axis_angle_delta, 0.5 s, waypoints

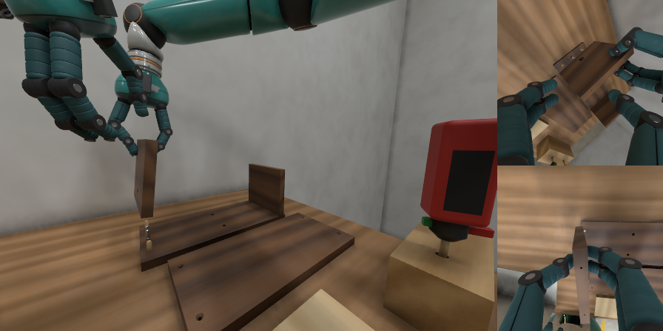R 573 -65 190, -3 11 -99, 5 -99 -11, 9, tips 0 -12 145, 12 14 146, -12 14 146. L 463 -39 237, 35 -26 -90, 72 -53 44, 71, tips 0 49 145, 12 -40 146, -12 -39 146. Base. Camera 174 -53 204, 82 -56 -14, -57 -83 0

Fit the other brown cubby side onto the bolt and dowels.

right position: 0.2 0.2 -3.1; rotation: -0.84 0.00 -0.55 8.2; gripper: 0.0; thumb: 0.0 3.4 -2.2; index: 0.0 -2.9 -1.5; middle: 0.0 -2.8 -1.5
left position: 0.1 0.0 -2.7; rotation: 0.47 0.49 0.73 1.0; gripper: 4.8; thumb: 0.0 -1.6 -0.1; index: 0.0 1.2 -0.1; middle: 0.0 1.1 -0.1
base: 0.0 0.0 0.0
